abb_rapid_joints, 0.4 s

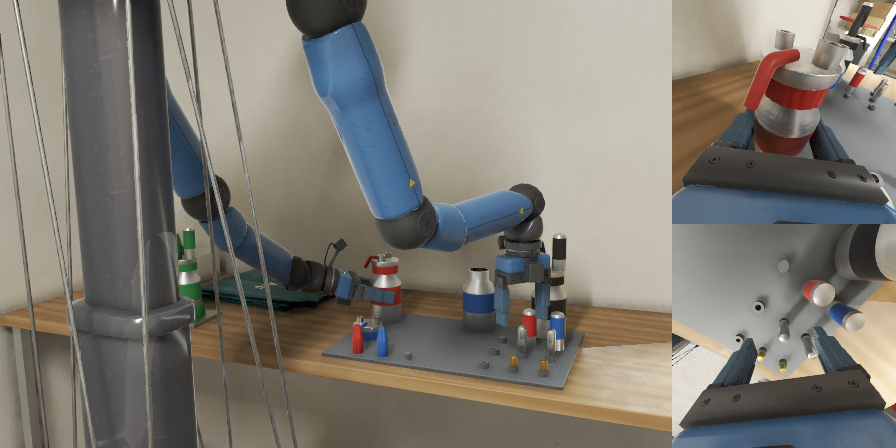R joints 19 19 77 0 -95 110, 526 -373 933, 0 0 -100, 78 -63 0, 80. L joints -9 24 32 104 -44 57, 633 -23 915, 58 -77 -26, -80 -60 0, 71. Torso joints 830. Base. Camera -775 -730 1338, 85 51 -16, 51 -86 -3
T_ROB_R: MoveAbsJ [19.4,18.8,76.6,0.0,-95.3,109.7], vmax, fine, tool0;
T_ROB_R: g_MoveTo 80.2;
T_ROB_L: MoveAbsJ [-8.9,24.4,32.1,103.9,-43.8,56.9], vmax, fine, tool0;
T_ROB_L: g_MoveTo 70.8;
Set_torso [830.4];
Set_base [0.0,0.0,0.0];

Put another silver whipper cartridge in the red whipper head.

T_ROB_R: MoveAbsJ [19.5,19.3,70.8,0.0,-89.9,110.0], vmax, fine, tool0;
T_ROB_R: g_MoveTo 31.5;
T_ROB_L: MoveAbsJ [-9.0,24.4,32.2,103.8,-43.8,57.0], vmax, fine, tool0;
T_ROB_L: g_MoveTo 59.8;
Set_base [0.0,-0.1,0.0];
